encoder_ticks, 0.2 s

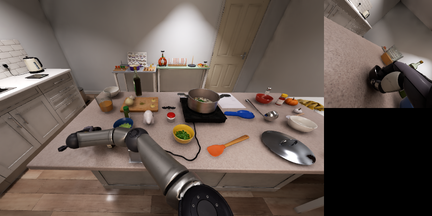R joints 87 18 80 55 -143 -67 88, 723 -143 938, 26 -18 -95, 80 -52 32, 0, tips 16 37 103, 16 48 105, 2 42 105, -10 45 101. Torso joints 779. Base. Head -51 35. Camera 107 -70 1468, 51 -64 -58, -78 -63 0
3034,2254,2955,2671,420,1282,3044,0,16,37,103,16,48,105,2,42,105,-10,45,101,779,0,0,2048,1464,2451

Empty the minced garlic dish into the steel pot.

3072,2266,2961,2702,444,1251,3024,0,19,72,77,16,23,91,5,29,97,-9,42,100,779,0,0,2048,1465,2451
